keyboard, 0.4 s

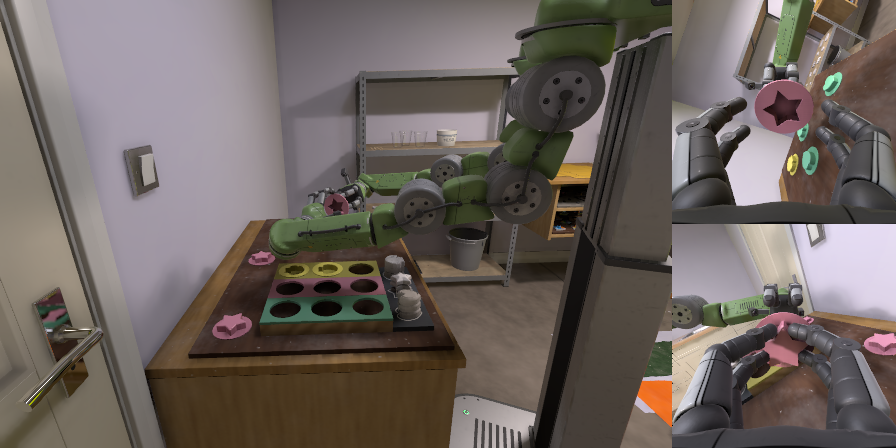R -2 278 999, -41 1 -91, -86 34 38, 11, tips 18 -14 144, 18 12 143, -18 24 146, -18 -24 147. L -19 284 953, 41 0 91, 31 94 -14, 83, tips 18 49 147, 18 -50 146, -18 -50 146, -18 49 147. Base. Camera 456, -1 33 95, 100 3 0

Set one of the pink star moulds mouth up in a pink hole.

R> f1 w1 x3 L> d8 f1 w19
